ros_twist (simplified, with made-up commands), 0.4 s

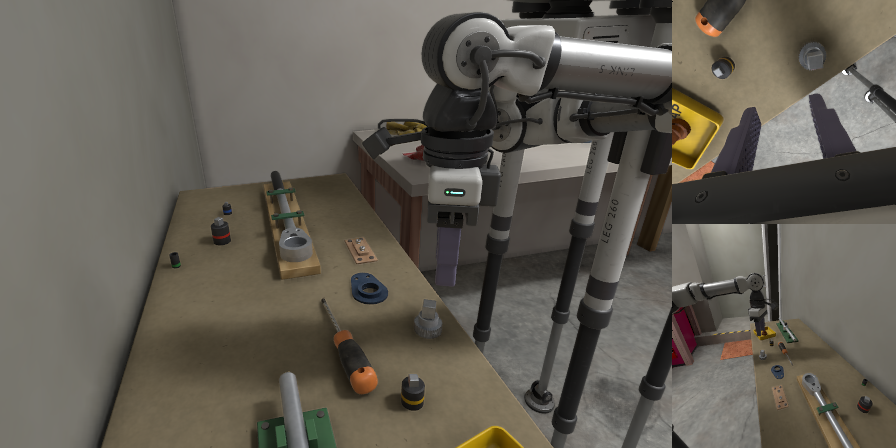R 567 310 136, 1 1 -100, -49 -87 -1, 46. Camera 799 677 392, -24 -87 -44, -96 29 -4

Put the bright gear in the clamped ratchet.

twist: {linear: {x: -0.020, y: -0.083, z: -0.109}, angular: {x: 0.00, y: 0.02, z: -0.13}}
gripper: {position: 0.046}
